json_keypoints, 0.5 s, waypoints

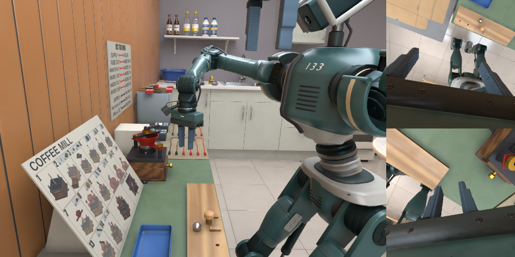R 409 -182 923, 0 0 -100, 67 -74 0, 29. L 350 261 1249, 0 0 -100, 0 -100 0, 110. Base. Camera 541 684 1224, -17 -95 -26, -99 17 3
{"right": {"points": [409.4, -181.8, 1043.4, 392.9, -164.0, 923.3, 425.9, -200.6, 923.4]}, "left": {"points": [349.8, 260.9, 1368.7, 349.9, 196.0, 1248.7, 349.8, 326.0, 1248.8]}, "base": [0.0, 0.0, 0.000]}

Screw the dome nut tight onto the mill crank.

{"right": {"points": [413.1, -24.8, 996.5, 395.8, -5.8, 876.4, 430.4, -45.0, 876.6]}, "left": {"points": [349.8, 261.1, 1368.7, 349.8, 196.1, 1248.7, 349.8, 326.1, 1248.7]}, "base": [0.1, 0.0, 0.000]}
